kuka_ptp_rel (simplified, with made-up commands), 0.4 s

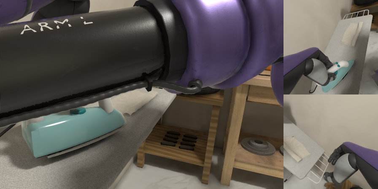R joints 102 20 -77 79 87 -69 10, 862 11 1134, 0 0 -100, 64 77 0, 54, tips 26 42 217, 36 121 219, 7 122 219, -22 123 213, -48 127 191. L joints -21 76 52 143 85 -103 49, 413 561 1022, -26 -3 -96, -95 -15 26, 11, tips 27 -65 216, 36 -103 219, 7 -101 219, -22 -105 212, -49 -105 191. Torso joints 401. Camera -170 672 1215, 85 -42 -30, -43 -90 5

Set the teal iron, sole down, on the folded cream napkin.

R: PTP_REL {A1 0.02, A2 -0.08, A3 -0.02, A4 -0.05, A5 -0.02, A6 -0.02, A7 0.03}
L: PTP_REL {A1 1.87, A2 11.93, A3 -2.96, A4 -3.26, A5 4.63, A6 5.63, A7 8.36}
L: GRIP(0.0)
L: SET_thumb({thumb_x -1.3, thumb_y 0.4, thumb_z 0.5})
L: SET_index({index_x 0.1, index_y 1.3, index_z -0.4})
